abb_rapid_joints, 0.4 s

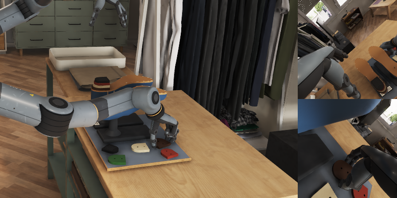R joints 66 33 -63 67 59 -51 24, 748 -67 28, 0 0 -100, 90 43 0, 54, tips 16 10 124, 27 81 125, 6 82 125, -13 40 61. L joints 87 68 -44 108 79 -98 56, 579 171 403, 0 0 -100, -100 0 0, 96, tips 17 13 122, 29 -106 123, 6 -107 125, -18 -107 121. Torso joints 572. Camera 287 -1422 729, 26 90 -36, 96 -26 7
T_ROB_R: MoveAbsJ [65.8,32.9,-63.3,66.9,59.1,-50.7,23.7], vmax, fine, tool0;
T_ROB_R: g_MoveTo 54.4;
T_ROB_R: Set_thumb [16.4,10.3,123.7];
T_ROB_R: Set_index [26.6,80.8,124.8];
T_ROB_R: Set_middle [5.6,81.6,124.5];
T_ROB_R: Set_ring [-13.2,40.3,61.0];
T_ROB_L: MoveAbsJ [86.5,68.5,-43.8,108.3,79.1,-97.8,56.2], vmax, fine, tool0;
T_ROB_L: g_MoveTo 96.0;
T_ROB_L: Set_thumb [16.9,12.7,122.0];
T_ROB_L: Set_index [29.1,-106.0,123.5];
T_ROB_L: Set_middle [5.6,-106.9,124.6];
T_ROB_L: Set_ring [-18.0,-107.0,121.0];
Set_torso [571.6];

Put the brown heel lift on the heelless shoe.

T_ROB_R: MoveAbsJ [66.1,33.7,-62.8,68.0,59.5,-51.7,23.8], vmax, fine, tool0;
T_ROB_R: g_MoveTo 39.3;
T_ROB_R: Set_thumb [17.4,16.7,123.5];
T_ROB_R: Set_index [26.7,76.9,124.7];
T_ROB_R: Set_middle [5.6,79.3,124.4];
T_ROB_R: Set_ring [-13.2,41.3,58.4];
T_ROB_L: MoveAbsJ [86.5,68.5,-43.8,108.3,79.1,-97.9,56.3], vmax, fine, tool0;
